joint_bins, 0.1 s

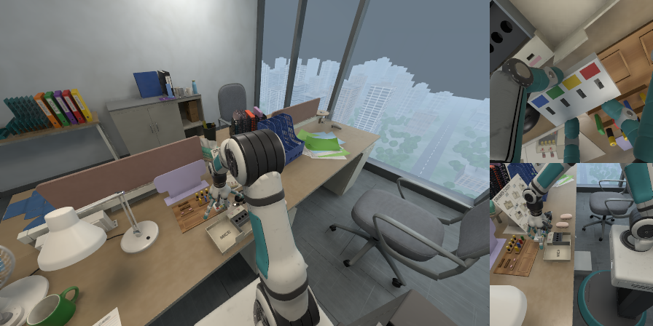R joints 6 24 110 1 43 -12, 567 -50 858, 5 1 -100, 99 9 5, 59, tips 0 -27 147, 109 -35 133, 25 35 146, -24 35 147, -113 -37 129. Torso joints 589. Base. Camera 17 141 1550, 68 -42 -60, -52 -85 0

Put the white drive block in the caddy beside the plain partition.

136 118 143 132 120 115 71 128 128 128 128 128 128 128 128 128 128 128 128 128 128 128 128 128 128 128
